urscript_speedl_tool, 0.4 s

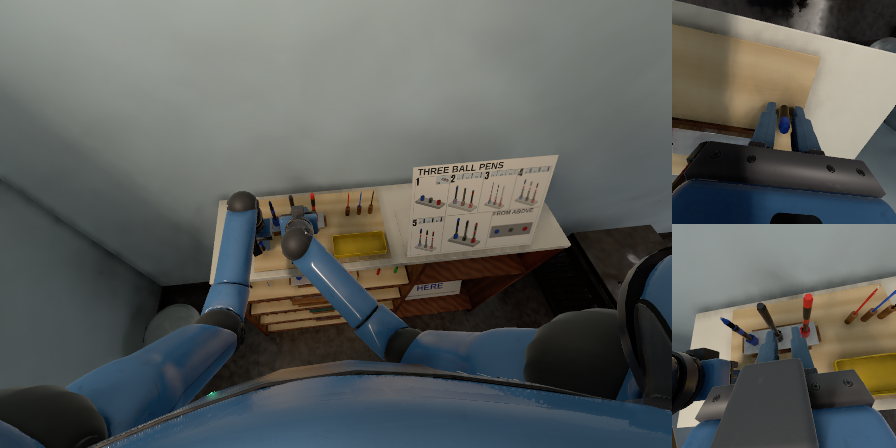R -106 709 475, -9 62 78, 99 0 12, 22. L -236 826 426, 0 100 0, -99 0 -12, 24. Base. Camera 859, 0 85 52, 100 0 0

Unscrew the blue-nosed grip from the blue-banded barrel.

speedl(in_tool([0.000, 0.000, 0.000, 0.00, 0.00, 0.00]), a=5) # right
rq_move(195) # right
speedl(in_tool([0.000, 0.001, -0.029, 0.00, 0.00, 0.00]), a=5) # left
rq_move(184) # left
set_base([0.000, 0.000, 0.000])
